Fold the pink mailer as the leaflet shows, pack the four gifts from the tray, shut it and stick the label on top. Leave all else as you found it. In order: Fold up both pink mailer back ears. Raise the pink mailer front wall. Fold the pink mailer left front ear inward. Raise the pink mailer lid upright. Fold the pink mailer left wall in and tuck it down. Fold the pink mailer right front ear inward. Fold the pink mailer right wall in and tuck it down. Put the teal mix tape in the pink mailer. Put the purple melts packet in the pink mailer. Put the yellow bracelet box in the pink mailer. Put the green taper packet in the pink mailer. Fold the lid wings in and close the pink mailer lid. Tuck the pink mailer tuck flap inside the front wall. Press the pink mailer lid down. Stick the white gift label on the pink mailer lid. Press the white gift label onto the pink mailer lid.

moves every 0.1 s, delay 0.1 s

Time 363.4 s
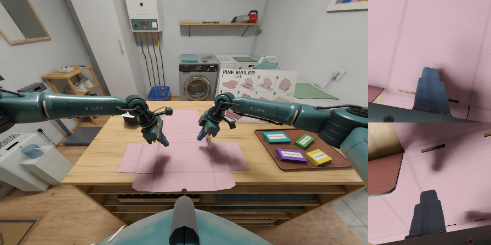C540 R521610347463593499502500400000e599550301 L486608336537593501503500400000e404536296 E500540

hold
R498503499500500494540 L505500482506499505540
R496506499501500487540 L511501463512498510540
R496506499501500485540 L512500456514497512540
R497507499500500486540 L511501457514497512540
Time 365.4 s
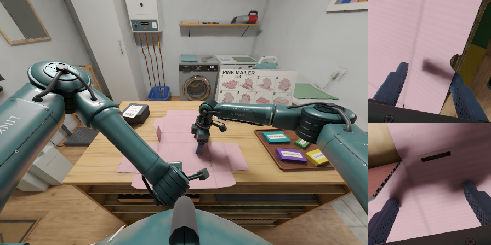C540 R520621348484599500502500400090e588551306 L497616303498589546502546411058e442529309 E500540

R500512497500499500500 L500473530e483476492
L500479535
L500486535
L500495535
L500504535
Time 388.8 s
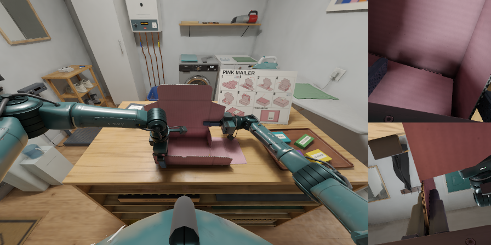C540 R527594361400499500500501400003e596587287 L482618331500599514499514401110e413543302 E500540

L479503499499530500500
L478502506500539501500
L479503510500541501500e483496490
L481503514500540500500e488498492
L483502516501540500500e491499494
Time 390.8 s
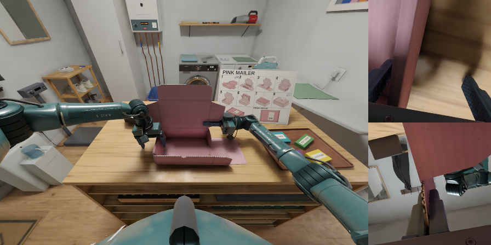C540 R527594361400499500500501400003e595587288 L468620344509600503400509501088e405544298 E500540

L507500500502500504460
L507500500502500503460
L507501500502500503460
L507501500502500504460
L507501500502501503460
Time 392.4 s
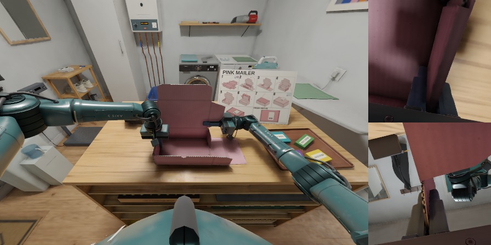C540 R527594361400498500500501400003e595587287 L474620343499600509400498502009e412542302 E500540

L497492509523499501500e489491494
L498494507523499501500e491495495
L498495508523499501500
L497495508521499502500
L492496505513499503500
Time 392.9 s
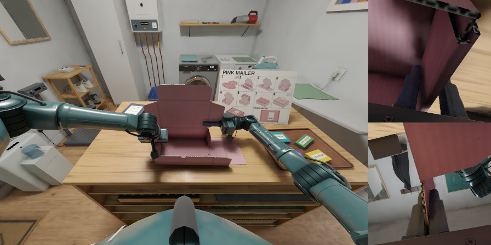C540 R527594361400499500500501400003e595587288 L473617347496588547400496499024e408540299 E500540

L488498502505498503500
L490499501
L493501502
L494504502
L494508501
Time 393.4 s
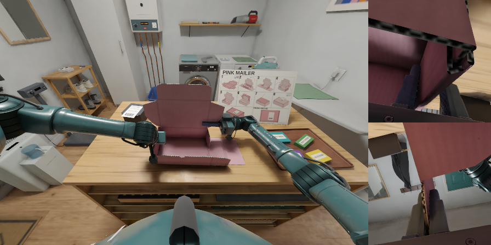C540 R526594361400497500500501400003e595588287 L470615348494581558400494498026e407540298 E500540

L495510501
L495511501
L494512501
L495513501
L496514501
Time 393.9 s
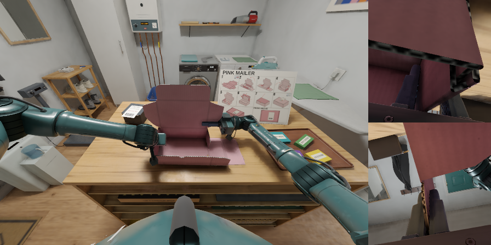C540 R525594361400499500500501400003e595587288 L470618349494581559400494498026e407542299 E500540

L497516500
L497516500
hold
hold
hold
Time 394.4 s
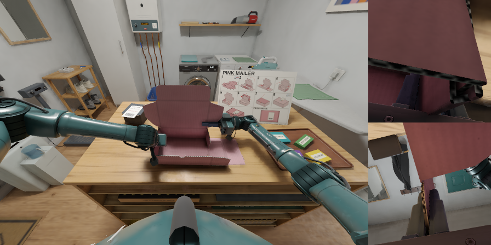C540 R526594361400499500500502400003e595587288 L471619349495582558400495498025e407543299 E500540

hold
hold
hold
L497512502
hold
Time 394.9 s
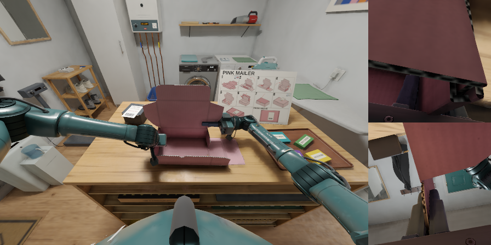C540 R526594361400499500500502400003e595587288 L471619349494582557400495498025e408543299 E500540

L497511502
L499508502501500501500
L502504502501501500500
L504500502501501499500
L506497502502502498500
L507494502501503498500
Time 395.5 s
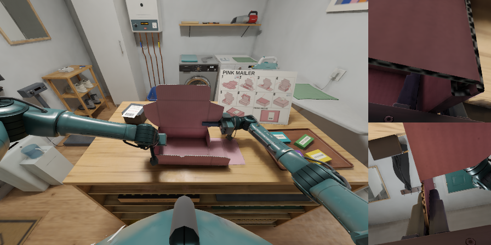C540 R526594361400499500500501400003e595587288 L472618348497582557400497499024e407542299 E500540

L507493502501502498500
L504495501501501498500
hold
L501500501
hold
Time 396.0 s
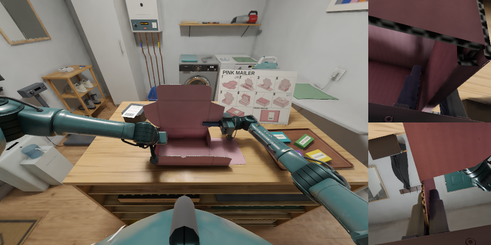C540 R526594360400498499501501400003e595587288 L474616349501582558400500502024e406542298 E500540

hold
hold
L500501501
hold
hold
R500501501500500500500 L500501501
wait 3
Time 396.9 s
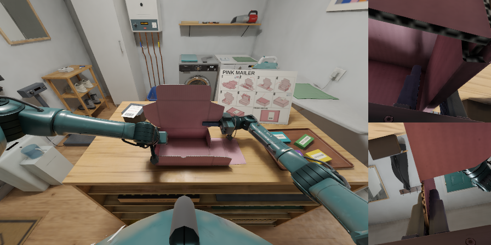C540 R526594360400499499501501400003e595587288 L474616349501582558400500502024e406542298 E500540

R500500500
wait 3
R500500500500500500510 L500501500500500500476
R500500500500500500506 L500503499
L500505498
L500505498499499500500
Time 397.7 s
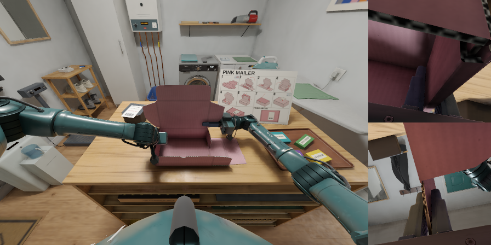C540 R526594360400499499501501400008e595587287 L474617349501581558400500502010e406542298 E500540

R504501501 L500507497499499500500
R523504502499500499500 L499509497
R543505504 L499512496
R551502505499500499500 L499514495499499500500
R549500504501499498500 L499516495
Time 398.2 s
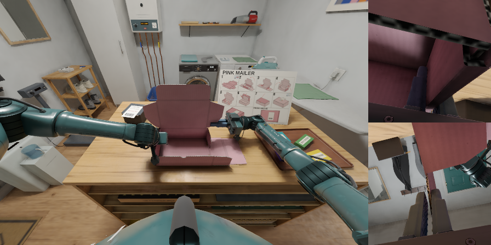C540 R538595362400500499501500400008e597585288 L474617349500581558400499500009e406542299 E500540

R541500494509495493500 L498516494
R530500482517490487500
R518499474522487482500
R508499469526485480500
R503500467527484479500
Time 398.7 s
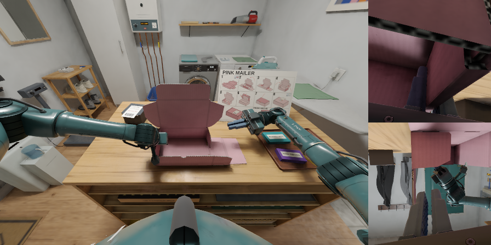C540 R556595353404524488519526405008e606578286 L473617349499581559400499500009e406543299 E500540

R503500467527484479500
R503499468527485479500
R503499468527485479500
R503499467526484479500
R502499467526484480500
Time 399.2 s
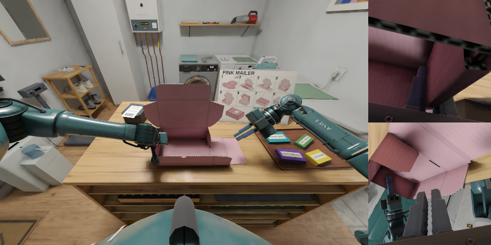C540 R557595334427567487559552439008e622571274 L474617349500581559400499500009e406543299 E500540

R501500467526484479500
R499502469524483477500
R493507472519483475500
R486513476513483472500
R479523484505485470500
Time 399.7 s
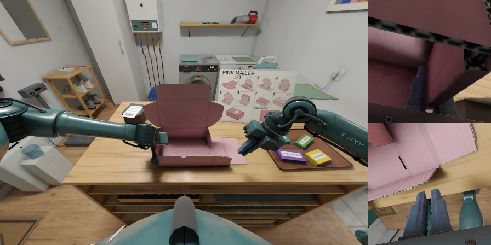C540 R556597316466594505592535485008e630563265 L473617349499581559400499500009e406543299 E500540

R476530493500488471500
R481535502499493481500
R488535510499497491500
R493523522
R493508534
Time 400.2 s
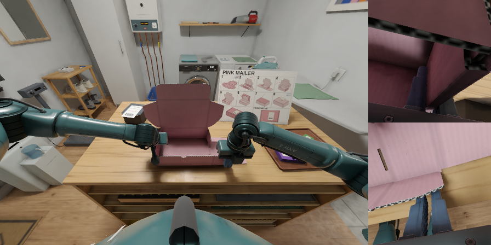C540 R547614316500600504600500500008e614572283 L473617349499581559400499500009e406543299 E500540

R488501538
R481500535
R472500527
R466500517
R463500504
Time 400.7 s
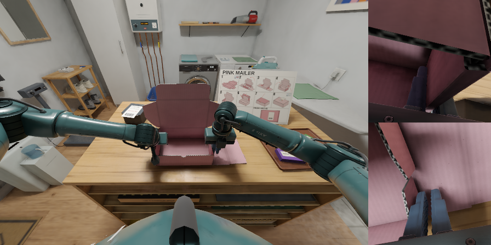C540 R537615333500600503600500500007e602573293 L473617349499581559400500500009e406543298 E500540

R462500493
R466500484
R471501479e486497508
R480501480e492495506
R489500485
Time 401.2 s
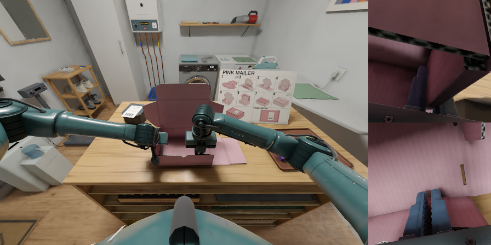C540 R519615326500600504600500500008e589573300 L473616349499581559400499500009e406543299 E500540

R495501491
R497498498
R499484507e501481507 L498516497
R502469515e502469511
R511461517500501501500e510463508
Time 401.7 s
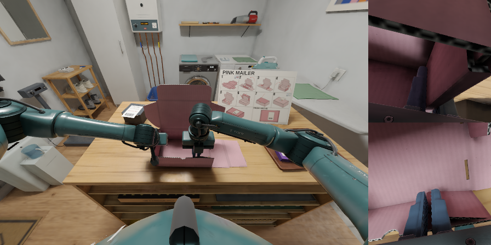C540 R517610326500600504600500500008e588570302 L474617349501581559400499502009e406543298 E500540

R519461514500501503500e518470501
R530474512500503507500e533486488
R540488513500505511500
R545497513500506513500
R546501513501506513500
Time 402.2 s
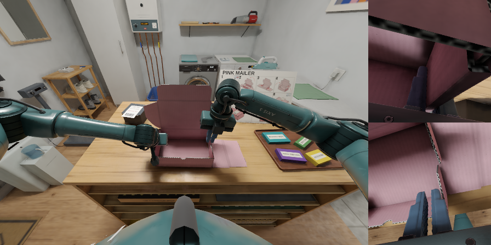C540 R533595332487599505599513494008e601558299 L474617349500581559400499502009e406543299 E500540

R545503512501506513500e540509462 L498514497
R545505511501506514500e535509461 L498512497498498499500
R545508509502507514500 L498512497498498496500
R544511507502508515500 L497511497498498493500
R543515506502507515500 L497511497498498492500
